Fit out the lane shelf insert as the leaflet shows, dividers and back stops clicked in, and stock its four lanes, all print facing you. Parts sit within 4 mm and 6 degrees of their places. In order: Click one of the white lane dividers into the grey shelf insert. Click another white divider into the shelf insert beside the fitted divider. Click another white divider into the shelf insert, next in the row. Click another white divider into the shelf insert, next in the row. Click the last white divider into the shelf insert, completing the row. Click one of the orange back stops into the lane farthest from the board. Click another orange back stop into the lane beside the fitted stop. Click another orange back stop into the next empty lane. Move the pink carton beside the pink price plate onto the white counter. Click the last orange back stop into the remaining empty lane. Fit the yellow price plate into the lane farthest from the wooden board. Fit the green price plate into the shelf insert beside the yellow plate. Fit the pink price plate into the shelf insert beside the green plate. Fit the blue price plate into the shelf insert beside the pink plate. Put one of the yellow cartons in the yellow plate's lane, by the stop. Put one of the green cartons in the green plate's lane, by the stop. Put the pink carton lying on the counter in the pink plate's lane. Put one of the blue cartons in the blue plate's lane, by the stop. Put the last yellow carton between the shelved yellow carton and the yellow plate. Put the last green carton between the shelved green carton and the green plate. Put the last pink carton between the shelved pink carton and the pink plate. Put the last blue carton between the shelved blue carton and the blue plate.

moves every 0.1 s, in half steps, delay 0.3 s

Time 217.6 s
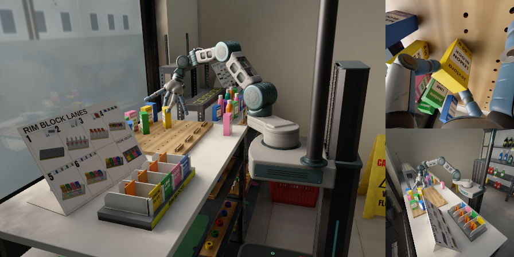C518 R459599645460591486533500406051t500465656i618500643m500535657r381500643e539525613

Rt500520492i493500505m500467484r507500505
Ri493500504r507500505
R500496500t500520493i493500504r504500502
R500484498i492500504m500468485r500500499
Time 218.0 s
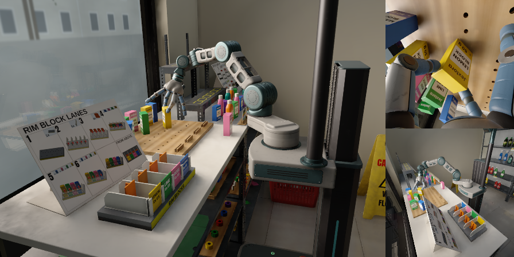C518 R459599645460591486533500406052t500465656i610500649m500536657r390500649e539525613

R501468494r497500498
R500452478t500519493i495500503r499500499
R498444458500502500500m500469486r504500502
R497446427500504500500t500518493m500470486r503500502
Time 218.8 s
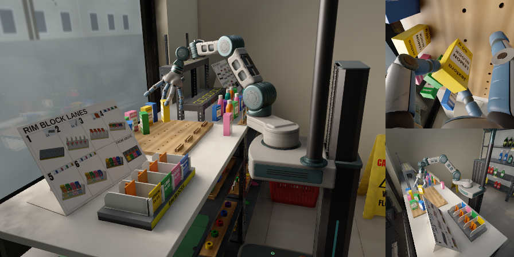C518 R459586633460591487531500405052t500465656i598500656m500536657r396500653e541519606

R496476391500510500500
R498478393498512500500m500471487r503500502
R498480391498510498500
R496480389500510498500
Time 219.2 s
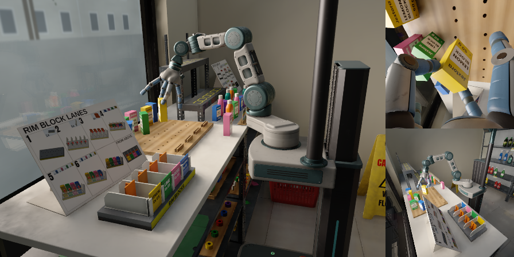C518 R458579610459591490525500403052t500465656i598500656m500536657r399500654e548510591

R498480389500512500500
R498480389500512500500r499500499
R496482389500512498500
R496482389500512498500
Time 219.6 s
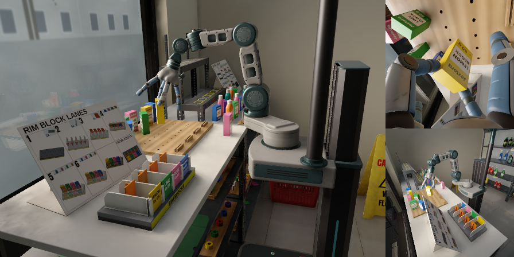C518 R458575591458591493517500401052t500465656i598500656m500536657r401500656e554506580

R496484389500512500500r501500500
R498484391500512500500
R498484391500512500500
R496484389500512500500
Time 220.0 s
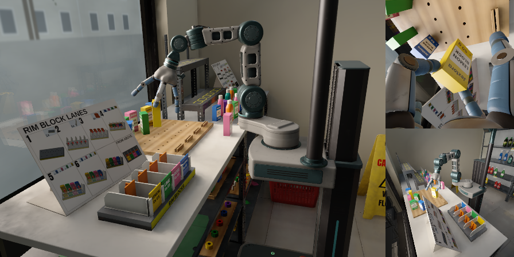C518 R457571564458591497507500400052t500465656i598500656m500536657r401500655e556505572

R499486387500514500500
R499488387502514500500
R498492389502512498500
R496492389500512500500
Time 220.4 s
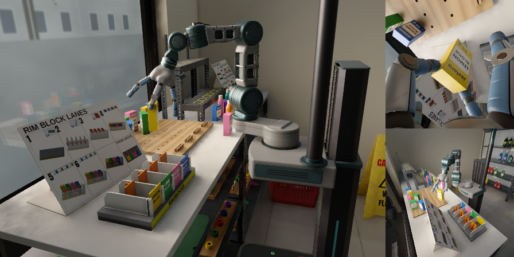C518 R457568544458591500498499400052t500465656i598500656m500536657r402500655e553505565

R496492389500512500500
R498492389500512500500
R498496389502512500500
R496496389502512500500
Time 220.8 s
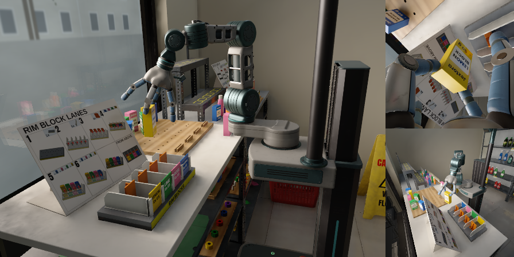C518 R456566517458591505487500401052t500465656i598500656m500536657r402500655e544505553

R497496387500512500500
R499498387500510500500
R498498389500510502500
R496502389502510502500
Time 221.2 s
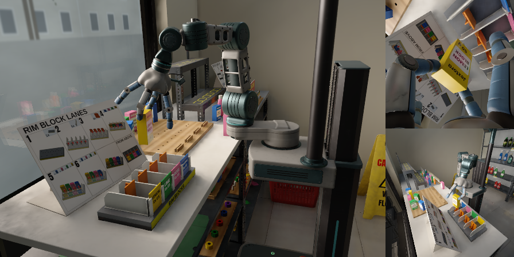C518 R456565497459591509479500402052t500465656i598500656m500536657r402500655e535506533

R496506389502510502500
R498516389502508502500e497534359
R498522395500508502500e503540362
R500532414e504534398
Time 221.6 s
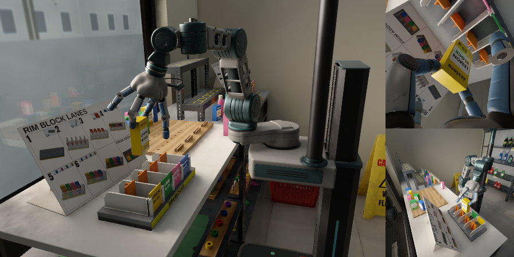C518 R456564473460591511472500404052t500465656i598500656m500536657r402500655e529511507

R498542436502502502500e505522446
R497542470e505502490
R499534488e502490518
R500518496
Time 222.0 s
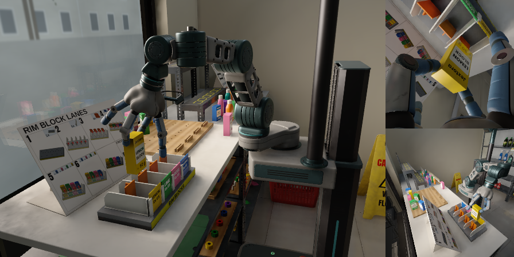C518 R456571450461591514466500406052t500465656i598500656m500536657r402500655e529519480

R500506500498500500500
R500500500
hold
hold
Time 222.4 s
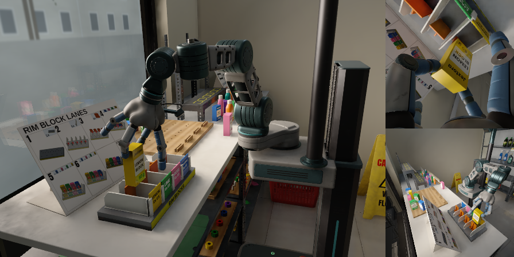C518 R455577447460590515466500406052t500465656i598500656m500536657r402500655e529519479

hold
R500512502
R498528504498500498500
R498546504
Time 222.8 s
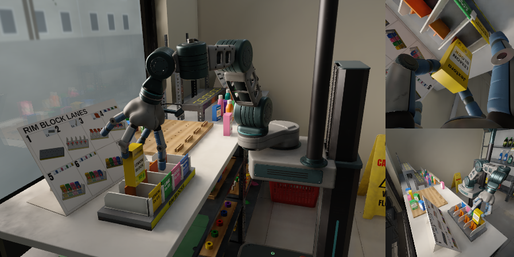C518 R455577447460591515466500406052t500465656i598500656m500536657r402500655e529519480

R500560502
R502566498
R502562498
R500546500
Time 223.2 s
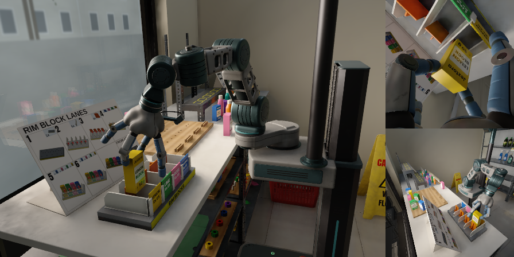C518 R455583447461591514465500406052t500465656i598500656m500536657r402500655e528518484

R500528502
R502512500
hold
R500500500
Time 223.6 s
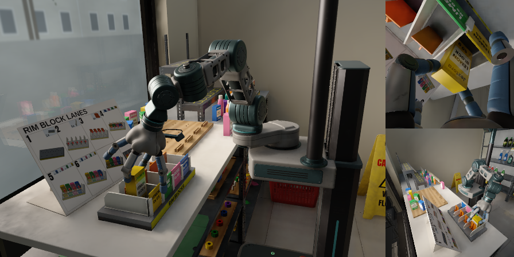C518 R455596447461591514465500406052t500465656i598500656m500536657r402500655e526519486

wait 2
Rt500508498m500485495
Rt500499500m500499500
Rt500498500m500502500
Rt500498500m500503500
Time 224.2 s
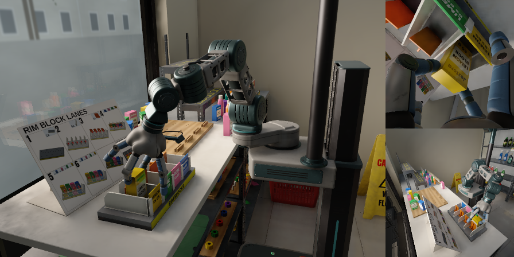C518 R455597447461591514466500406054t500464656i598500656m500536657r402500655e525519486

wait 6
R500490500
R500474500
R500454504
R499436510
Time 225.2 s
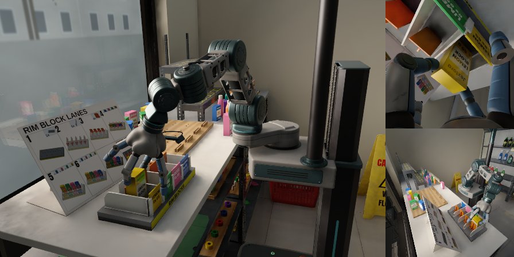C518 R455597447461591514466500406058t500462656i598500656m500539657r402500655e525519486

R493428528t500499500i510500495m500501500r490500495
R489432553t500498500i515500491m500502500r483500490
R483442579t500498501i519500487r483500489
R479454596500498500500t500498501i516500488r486500490
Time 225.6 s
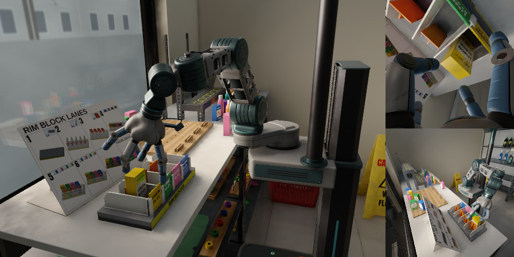C518 R455588448461591513466499406058t500462656i598500656m500539657r402500655e527518487

R476466604i511500492r489500492
R476474608500498498500r493500494
R476480610500498498500i504500497r496500496
R478484610500498498500
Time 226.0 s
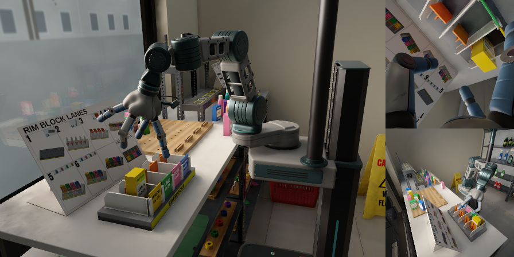C518 R451574466461591513467499406063t500459657i618500643m500541657r382500643e528513497

R478486610500498498500r499500499
R476486610500498498500
R475488612500498498500
R475488612500496498500
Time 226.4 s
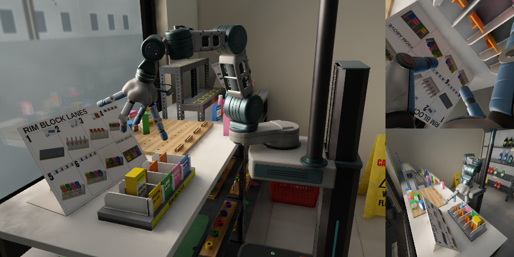C518 R446570489462592512469500405063t500459657i623500639m500541657r377500639e529508514

R476488610498496498500
R476486610498498498500
R476486610500498498500
R476488610500496498500
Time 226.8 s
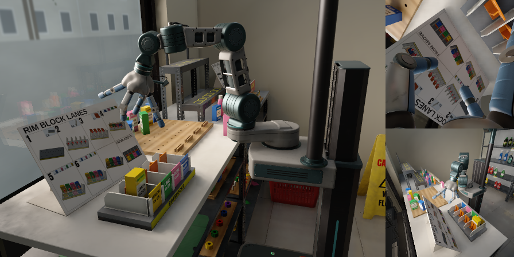C518 R440568512463592511471500404063t500459657i624500639m500541657r376500638e530507527

R476490610498496498500
R477494612498498498500
R476500610500498500500
R474508608500496500500
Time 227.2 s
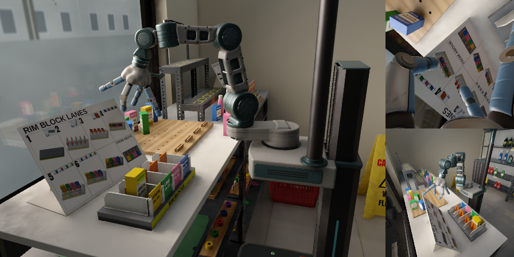C518 R435565536464593510474500404063t500459657i624500639m500541657r376500638e529507538

R474516610
R474522610498498498500
R474526606
R474530606500498500500
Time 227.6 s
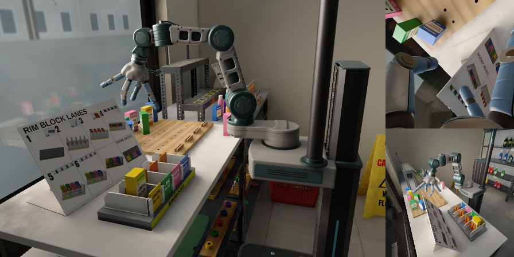C518 R430566559465593509476500403063t500459657i624500639m500541657r376500638e525508549

R474536604500496500500
R474542602
R477550592
R481560577500498502500
